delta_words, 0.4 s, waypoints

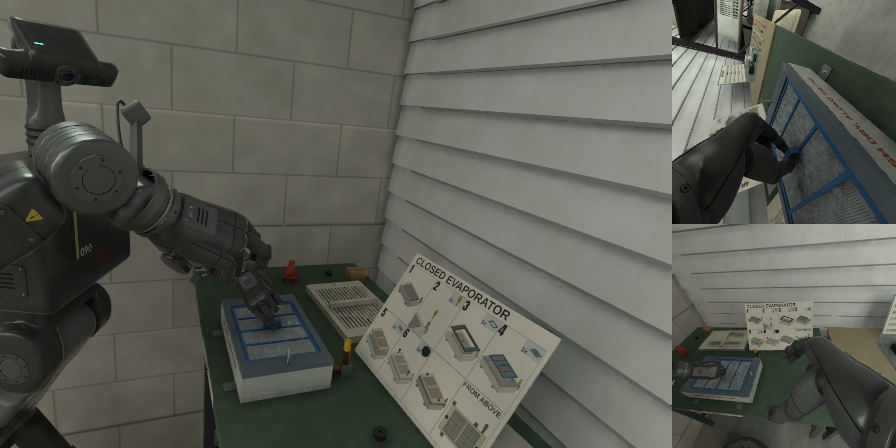R -137 214 523, -11 76 64, 98 -1 18, 78, tips 15 0 124, 24 93 126, 7 94 125, -10 41 66, -21 39 60. L -107 523 907, 53 82 20, -37 1 93, 1, tips 15 -35 124, 16 -57 126, 6 -45 63, -10 -43 56, -22 -42 51. Base. Camera 609, 3 27 96, 99 -10 0

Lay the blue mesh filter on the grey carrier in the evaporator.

R right 0 close 1t500500500i500500500m500500500r500500500l499500500 L left 1 down 1 tipaway 0 open 5t500503500i499496500m500500500r500500500l501501500 B500500500
